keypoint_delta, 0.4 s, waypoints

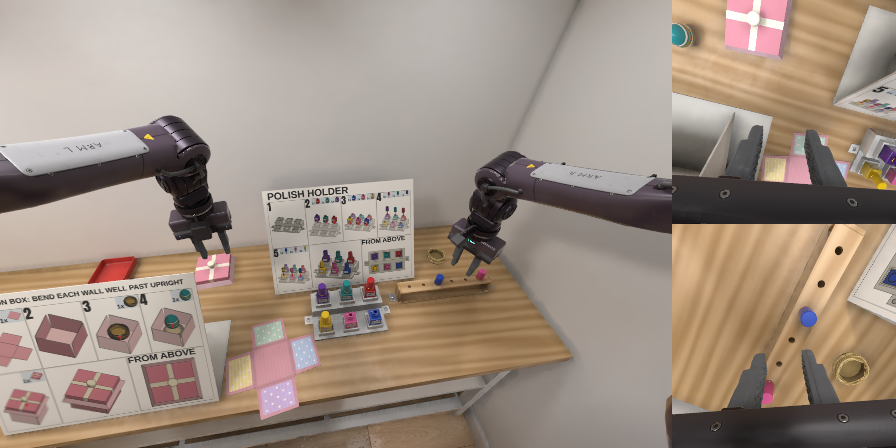R 330 565 453, 0 100 0, -63 0 78, 34. L -283 483 434, 0 100 0, 95 0 31, 40. Base. Camera 697, 0 68 74, 100 0 0

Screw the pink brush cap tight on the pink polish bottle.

R577524524519499525485499477 L500500501500500498500500498 B500500500
